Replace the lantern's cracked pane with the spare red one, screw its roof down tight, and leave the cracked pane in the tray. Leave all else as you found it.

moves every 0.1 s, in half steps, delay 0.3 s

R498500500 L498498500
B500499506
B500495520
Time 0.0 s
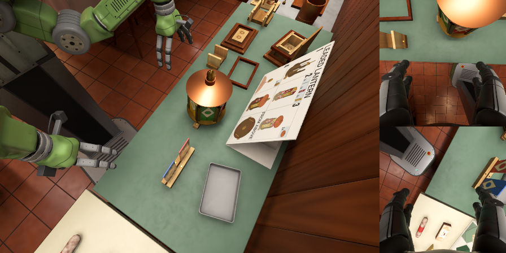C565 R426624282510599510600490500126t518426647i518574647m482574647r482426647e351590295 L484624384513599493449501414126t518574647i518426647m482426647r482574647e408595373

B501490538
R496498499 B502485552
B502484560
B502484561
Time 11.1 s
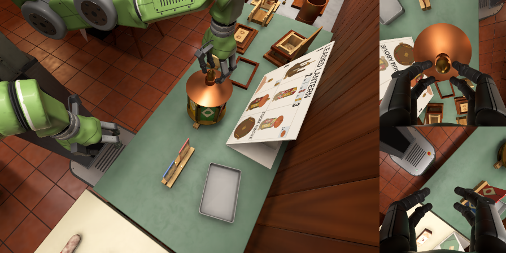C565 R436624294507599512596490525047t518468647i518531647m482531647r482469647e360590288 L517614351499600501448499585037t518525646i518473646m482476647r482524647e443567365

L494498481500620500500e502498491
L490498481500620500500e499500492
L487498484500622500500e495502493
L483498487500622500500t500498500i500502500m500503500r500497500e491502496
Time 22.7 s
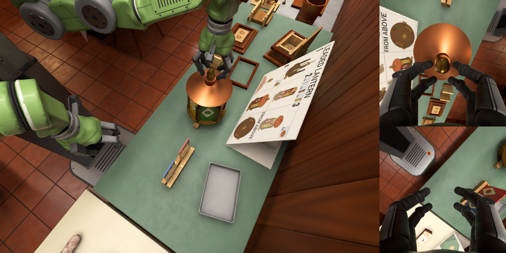C565 R436624294507599512596491525047t518468647i518531647m482531647r482469647e359590288 L516614353499600500414499551038t518527646i518473646m482478646r482522646e442569366

L503496483500612500500m500499500e509504492
L499498482500612500500e504502491
L496496480500614500500e502500491
L491498483500616500500e499502492
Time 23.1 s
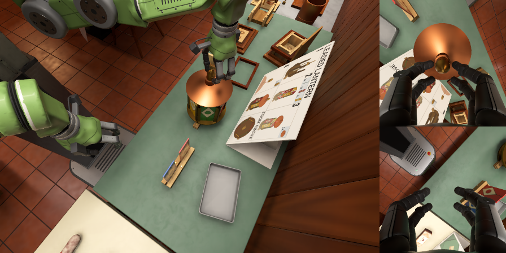C565 R435624294507599512596490526047t518468647i518531647m482531647r482469647e359590288 L518614350499600501481499598035t518525646i518475646m482476646r482525646e444567364

L489498486498614500500e495500495
L485498486498614500500t500497500i500503500m500503500r500497500e493500495
L484498489500612500500t500496500i500505500m500505500r500496500e491502496
L482498491500614500500t500496500r500496500e489504496
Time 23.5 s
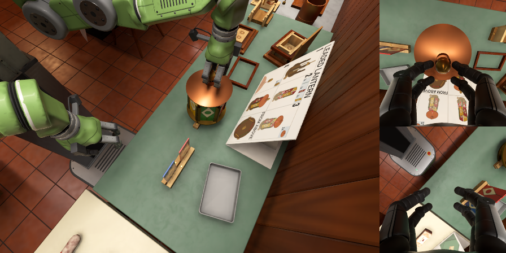C565 R435624294507599512596490526047t518468647i518531647m482531647r482469647e359590288 L517614346500600500561500579035t518525646i518475646m482475646r482525646e443567363

L481498495500614500500t500496500i500505500m500505500r500496500e487504498
L480498500500614500500t500501500i500505500m500505500r500496500e486506501
L480498504500614500500m500505500r500496500e486506503
L481498506500614500500i500499500m500505500r500496500e489506504
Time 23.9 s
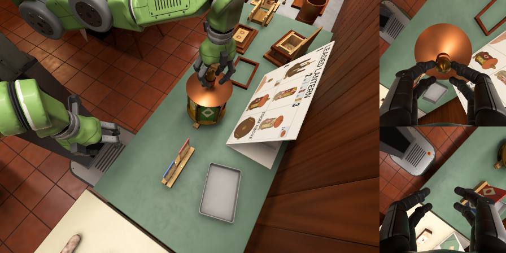C565 R436624294506599512596491526047t518468647i518531647m482531647r482469647e359590288 L514614344500600500600500507026t518521646i518480646m482480646r482521646e441568363

L483498509500614500500m500505500r500496500e491504504
L486498513500614500500m500505500r500496500e491504506
L488500514500614502500i500501500m500505500r500496500e495504505
L492500514500604502500i500501500m500505500r500496500e497506505
